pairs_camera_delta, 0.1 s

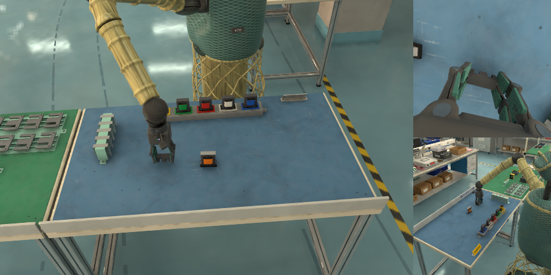R -167 71 1345, 4 72 69, -100 2 3, 54. Base. Camera 1027, -4 -71 -70

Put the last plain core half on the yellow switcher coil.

position x=-7 y=-49 z=+17 rotation rx=+0.1 ry=-0.2 rz=-0.1 grip=-10 | base forward=+0 left=+0 turn_left=+0.0
